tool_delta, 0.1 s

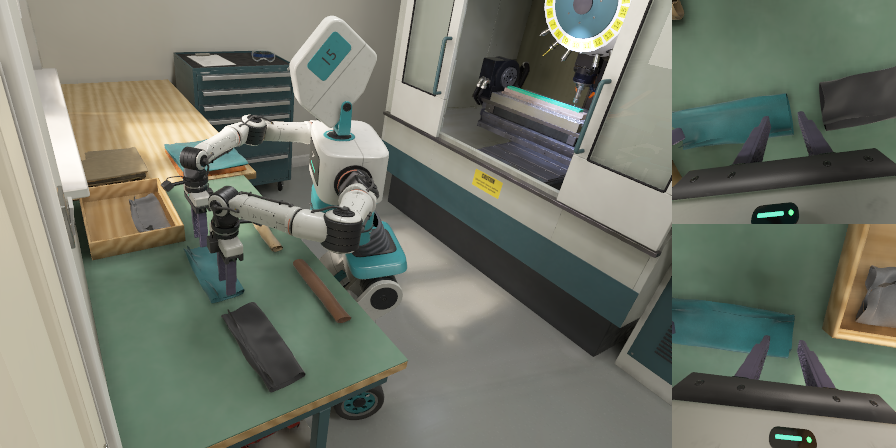R -351 791 1183, 2 100 -5, -50 5 86, 52. L -228 792 974, -3 100 4, 50 5 -86, 52. Base. Camera 837, 4 51 86, 100 -8 0

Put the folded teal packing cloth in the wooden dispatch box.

R500500511 L500499511500500500500 B500500500
